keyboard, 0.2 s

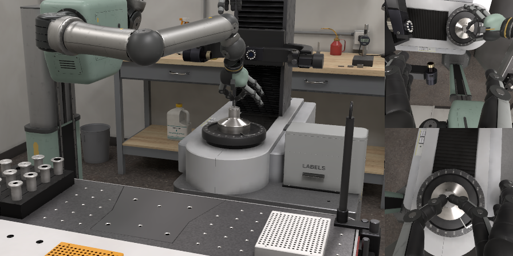R 144 420 1803, 9 80 59, 99 0 -15, 0, tips 0 -11 145, 23 87 140, 0 6 146, -23 87 140. L 119 131 1910, 0 100 0, -33 0 -94, 126, tips 0 76 145, 23 -74 147, 0 -74 147, -23 -74 147. Camera 597, 0 28 96, 100 0 0

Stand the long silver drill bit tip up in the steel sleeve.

R> d1 f3 w1 index 0 1 -1 ring 0 1 -1
